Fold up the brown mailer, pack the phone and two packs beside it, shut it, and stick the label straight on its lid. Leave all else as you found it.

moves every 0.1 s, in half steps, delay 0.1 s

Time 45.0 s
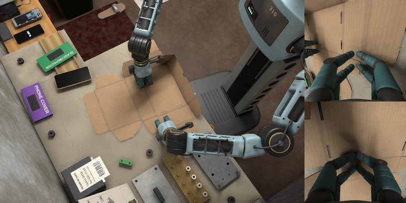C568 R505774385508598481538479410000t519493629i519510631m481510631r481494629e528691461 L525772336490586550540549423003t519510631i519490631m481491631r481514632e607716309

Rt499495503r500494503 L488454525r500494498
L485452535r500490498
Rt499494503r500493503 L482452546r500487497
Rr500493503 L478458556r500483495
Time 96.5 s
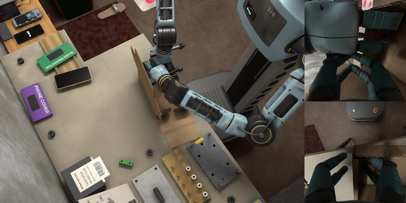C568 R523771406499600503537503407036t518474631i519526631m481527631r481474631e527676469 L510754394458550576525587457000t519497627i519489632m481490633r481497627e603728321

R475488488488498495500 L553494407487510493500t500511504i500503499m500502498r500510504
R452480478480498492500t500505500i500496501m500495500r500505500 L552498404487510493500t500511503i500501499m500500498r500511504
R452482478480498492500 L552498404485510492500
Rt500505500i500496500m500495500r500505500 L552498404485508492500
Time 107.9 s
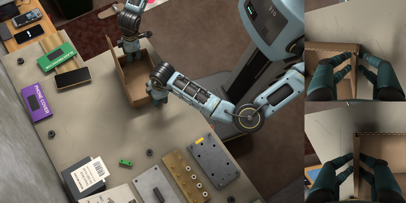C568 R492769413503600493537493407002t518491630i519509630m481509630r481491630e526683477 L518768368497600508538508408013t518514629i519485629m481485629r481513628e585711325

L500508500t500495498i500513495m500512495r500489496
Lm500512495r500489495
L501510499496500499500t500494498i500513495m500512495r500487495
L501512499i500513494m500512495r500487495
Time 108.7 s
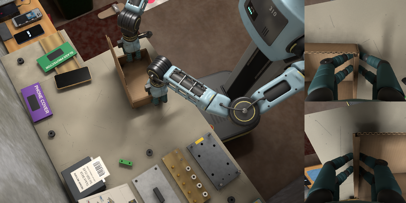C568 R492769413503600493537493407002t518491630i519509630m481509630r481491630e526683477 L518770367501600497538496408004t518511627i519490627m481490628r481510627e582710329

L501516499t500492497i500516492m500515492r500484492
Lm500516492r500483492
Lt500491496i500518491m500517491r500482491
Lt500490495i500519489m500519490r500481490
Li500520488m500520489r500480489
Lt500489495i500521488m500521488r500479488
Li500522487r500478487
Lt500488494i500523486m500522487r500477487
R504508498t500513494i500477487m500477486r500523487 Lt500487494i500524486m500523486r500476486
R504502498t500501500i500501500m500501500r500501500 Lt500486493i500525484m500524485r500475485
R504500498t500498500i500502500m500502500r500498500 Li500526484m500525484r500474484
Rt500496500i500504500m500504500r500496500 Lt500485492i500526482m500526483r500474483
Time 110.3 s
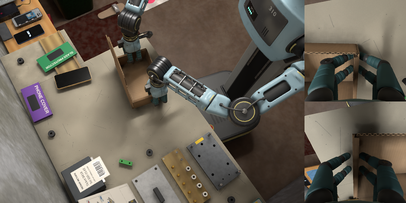C568 R492769413503600494537493407024t518479631i519520631m481519631r481480631e526683477 L518770367501600497538496408003t518510626i519491627m481491627r481509626e582710329

Rr500499500
hold
R497490497493500502500
R493470496476498505500e503486538
R488450492462496509500
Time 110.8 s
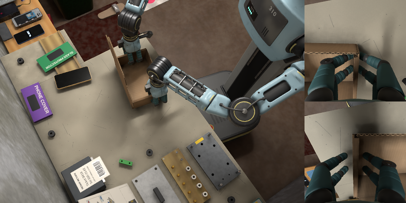C568 R492769413503600493537492407034t518475631i519525631m481525631r481475631e526683477 L518770367501600497538496408002t518510626i519491627m481491627r481509626e582710329

R484436491455496510500
R484432488452496511500
R485434484451496509500
R492446471452498502500
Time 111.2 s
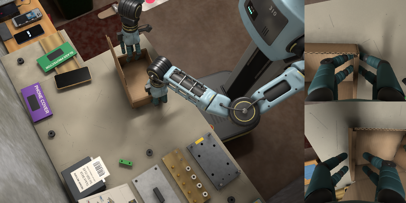C568 R490760411499596472540475412033t518475631i519525631m481525631r481475631e528681488 L518770367501600497538496408002t518510626i519491627m481491627r481509626e582710329

R501462452454500494500
R510480433458502483500t500504500i500495500m500496500r500504500
R518492419461504475500
R523500410460506469500t500504500i500495500r500504500e490546464
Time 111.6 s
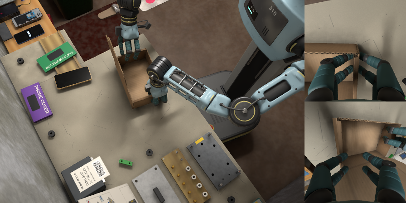C568 R490753405500586449540454421032t518476631i519524631m481525631r481476631e529684494 L518770367501600497538496408002t518510626i519491627m481491627r481509626e582710329

R525504404459506468500t500504500i500495500m500496500r500504500
R527506403459506468500i500495500r500504500
R527506403460506466500t500504500i500495500m500496500r500504500
R530508400463506469500t500504500i500495500m500496500r500504500
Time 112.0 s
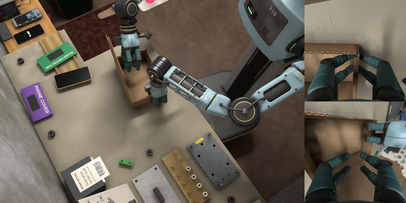C568 R494752390512573432528432432020t518481631i519518631m481520631r481481631e528692488 L518770367501600497538496408002t518510626i519491627m481491627r481509626e582710329

R533512392465504473500i500495500r500504500
R539518381467502480500t500504500i500495500m500496500r500504500e508564423
R544522372470502486500i500495500r500504500
R539520386477502493500t500504500i500495500m500496500r500504500
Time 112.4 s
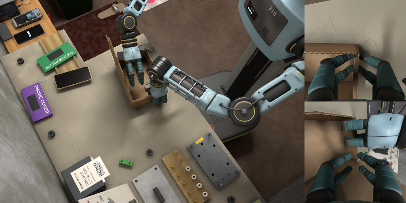C568 R499754374520556420515417446010t518486631i519512631m481516631r481485631e529703479 L518770367501600497538496408002t518510626i519491627m481491627r481509626e582710329

R528514425t500504500i500495500m500496500r500504500
R515508463i500495500r500504500
Rt500504500m500496500r500504500
Rt500504500r500504500
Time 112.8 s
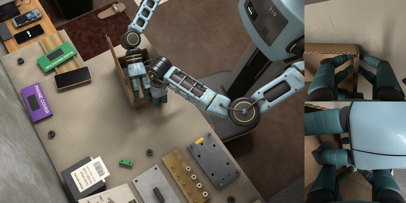C568 R504756360522547415511412454000t518490631i519506631m481512631r481490631e530709469 L518770367501600497538497408002t518510626i519491627m481491627r481509626e582710329

Rm500496501r500504501
Rt500504500m500496500r500504500
Rm500496500
R501500499t500502499i500495498m500497499r500504498
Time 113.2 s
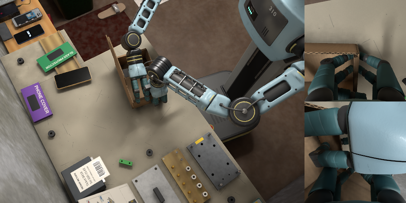C568 R504756359521547414511412454000t518493631i519506632m481508631r481494631e530709469 L518770367501600497538496408002t518510626i519491627m481491627r481509626e582710329

Rt500504498i500492497m500494498r500506497
hold
Rr500506498
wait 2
R500514500i500494497
R499528501t500503498e511526491
R497534503m500495497
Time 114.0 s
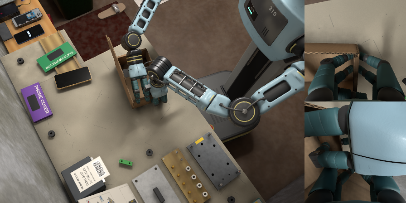C568 R504757359521547414511412454000t518494631i519506632m481507631r481495631e530709469 L518770367501600497538496408002t518510626i519491627m481491627r481509626e582710329

R499536504r500505498
R499536504t500503498i500484492m500488494r500511494
R497536506t500512493i500467480m500470482r500524483 Lt500487493i500523486m500523486r500477486
Rt500519486i500455463m500457466r500534470 Lt500495498i500508496m500508496r500492496
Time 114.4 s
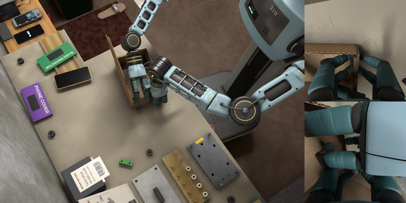C568 R504759360522547414511412455000t518502627i519510633m481511632r481501629e532712468 L518770367501600496538496408003t518510626i519491627m481490627r481509626e582710329

Rt500518487i500454461m500456464r500532471 Lt500501500i500499500m500499500r500501500
Ri500453461m500455464 Lt500503500i500497500m500497500r500503500
Lt500505501i500496500m500496500r500505501
Lt500510503i500489502m500490502r500511503
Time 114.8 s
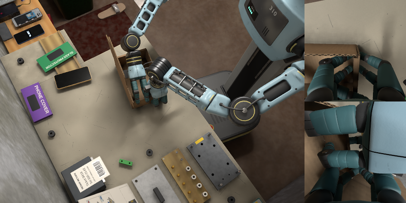C568 R504760360522547414511412454000t519504625i519510633m481511632r481504627e532713468 L518772367502600497538496408008t518513627i519488627m481487627r481512627e582710329

Rr500530473 Lt500510503i500488503m500489503r500512503
Lt500508503m500491503r500509503
Li500495502r500505502
L501498499t501503501i500497501m500497501r500503501
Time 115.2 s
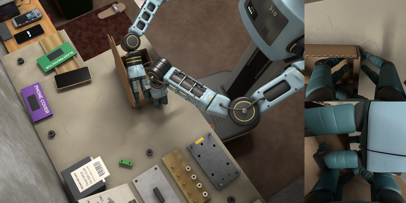C568 R504760360522547414511412454000t519504625i519510633m481511632r481503627e532712468 L518772367502600497538496408030t518523630i519477630m481477630r481523630e582710329

L501494499i500498501r500502501
hold
L499496499
hold
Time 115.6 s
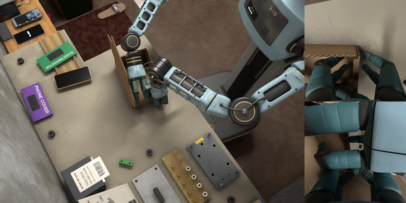C568 R504760360522547414511412454000t519504625i519510633m481511632r481503627e532712468 L518771367501600497538497407034t519525631i519475631m481475631r481525631e583710329

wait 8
L500502497
hold
hold
R498478511501500501500
R493444529504500501500 L500500497
R483430566512500505500
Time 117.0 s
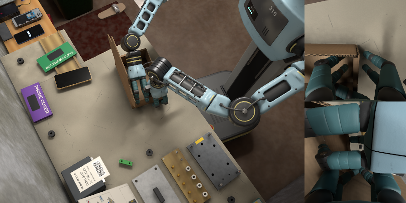C568 R503760360522547415511412454000t518503626i519510633m481511632r481503627e532712468 L518771367502600497538497408035t519525631i519475631m481475631r481525631e582710329

R478434601520500508500i500455462e480428584
R477456628529496510500e488426590
R479472635534494510500e494428578 L504492501
R484488630540486510500 L503458500
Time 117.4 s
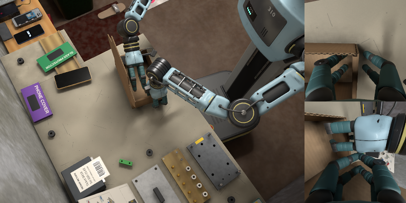C568 R500751373520555419514417446000t518502626i519509632m481511632r481503627e529703481 L518771366502600497538497408035t519525631i519475631m481475631r481525631e583710328

R491496622542482511500 L501418499e491462489
R492502618544482511500t500517488i500458466m500459468r500528476 L500392500499502504500
R487502621544488511500t500513491i500462472m500463473r500523481 L501394501498506509500t500504500i500496500m500496500r500504500
R475504629544500508500t500499499i500478486m500478487r500508493e510456542 L499422504497512519500
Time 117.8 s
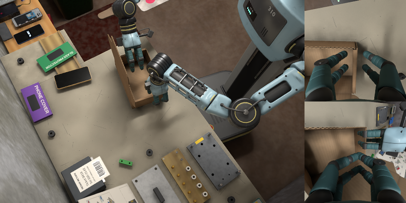C568 R497750393522572434523430432000t518502626i519509632m481511632r481503627e529694491 L518762366501600497538497407035t519525631i519475631m481475631r481525631e582706327

R462504636543512507500t500469506i500514500m500513500r500472505e512456543 L493454505496518529500r500503500
R452504641541520505500t500452505i500542501m500540501r500449505 L489480506494520536500
R448506642541524505500i500546501m500543500r500449503 L489492506493522537500
R445506643540524504500t500473498m500532499 L495496506496516529500
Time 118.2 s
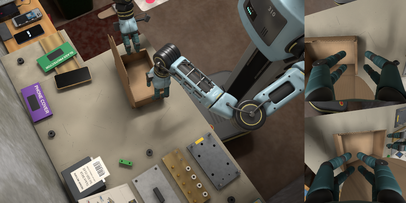C568 R492751413517586451523448418029t518474632i519520633m481521633r481482631e531687498 L516752367488599495531499405042t519529631i519471631m481471631r481529631e584702323

R445506643540526504500i500515497m500514497
R445506643541526505500t500495499i500505498r500495499e512478522 L501498501499504507500
R445504643541526505500t500499500i500501499m500501499
R444504644540526507500
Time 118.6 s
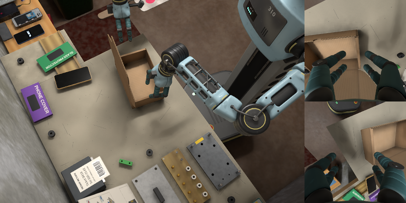C568 R483752435509594468512467407088t518448631i519552632m481552632r481448631e534684504 L515751368475597494524500403042t519529631i519471631m481471631r481529631e586703320

R445504643540526507500t500501500i500499500m500499500
R447506644540526507500r500501500
R448506637538524505500e497494494
R462502601530518503500m500499500
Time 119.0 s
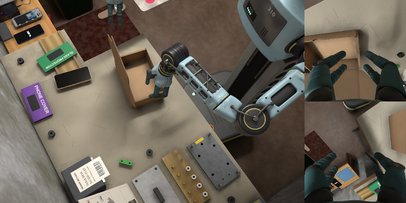C568 R474753458503599487500487401087t518449631i519551631m481552631r481448631e535682507 L515751368475597494524500403042t519529631i519471631m481471631r481529631e586703320

R480500558
hold
hold
hold
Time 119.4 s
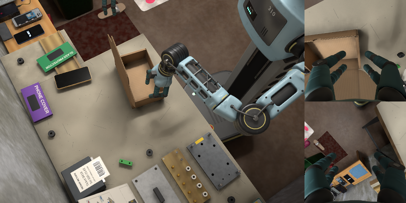C568 R469754471501600499492499400086t518449631i519551631m481551631r481449631e535681506 L515751368475597494524500403042t519529631i519471631m481471631r481529631e586702320

hold
hold
R503498500
L504498498
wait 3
R504498498 L503498500 B500500501
B504499508
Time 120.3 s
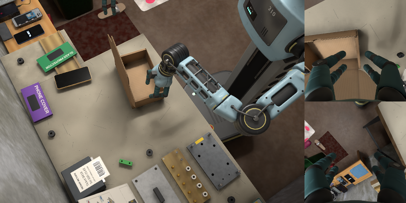C568 R469754471501600500492500400086t518449631i519551631m481551631r481449631e535681506 L515751368475597494524500403042t519529631i519471631m481471631r481529631e586702320

B511497522
B519495540
B526493554
B532492565
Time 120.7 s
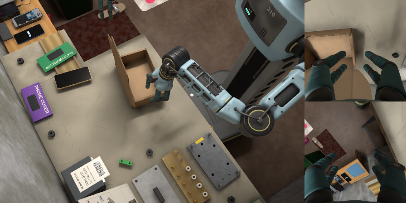C568 R463753462501600499498499400086t518449631i519551631m481551631r481449631e526681500 L515750361475597492529500404042t519529631i519471631m481471631r481529631e588702317

R501498499 B536491572
B537492575
B535492572
B532493566
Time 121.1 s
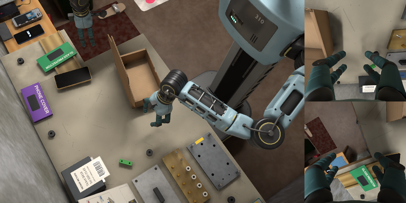C568 R444754425501600500517500402086t518449631i519551631m481551631r481449631e499681476 L515751337478597488547500412042t519529631i519471631m481471631r481529631e596702308

B527493556
B521495543
B512496526
hold
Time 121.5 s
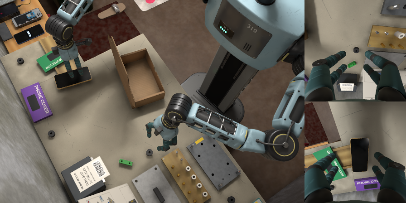C568 R435754392501600500533500406086t518449631i519551631m481551631r481449631e481681452 L519751317480597484561500421042t519529631i519471631m481471631r481529631e604702302

hold
R504496504499500501500
R503498500
hold
